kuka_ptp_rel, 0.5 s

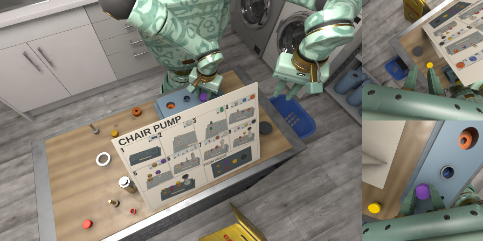R joints 129 -3 -130 109 129 -53 141, 375 8 80, 0 0 -100, -62 -79 0, 31. L joints 106 32 -79 82 145 -134 67, 540 185 256, 0 -1 -100, -55 -84 1, 24. Torso joints 319. Base. Camera 817 -162 729, -48 8 -87, 22 98 -3

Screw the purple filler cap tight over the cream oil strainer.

R: PTP_REL {A1 4.02, A2 -3.62, A3 -3.99, A4 -0.01, A5 5.03, A6 6.20, A7 19.27}
R: GRIP(27.8)
L: PTP_REL {A1 -0.04, A2 0.03, A3 0.03, A4 -0.03, A5 -0.03, A6 0.00, A7 -0.06}
